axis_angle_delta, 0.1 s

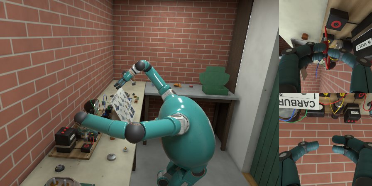R 483 -52 388, 74 7 -67, -11 99 -1, 26, tips 0 -22 130, 12 21 131, -12 21 131. L 590 220 151, 7 -63 -77, 98 17 -5, 4, tips 0 13 130, 12 -6 129, -12 -10 131. Base. Camera 232 1186 752, 6 -95 -31, -100 -7 4

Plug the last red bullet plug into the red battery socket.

right position: 0.0 0.0 0.0; rotation: -0.53 0.56 -0.64 0.1; gripper: 2.5; thumb: 0.0 0.0 0.0; index: 0.0 0.0 0.0; middle: 0.0 0.1 0.0
left position: 1.8 -1.6 -1.7; rotation: -0.90 -0.44 0.00 9.6; gripper: 0.0; thumb: 0.0 -0.3 -0.2; index: 0.0 0.0 0.0; middle: 0.0 0.5 -0.2
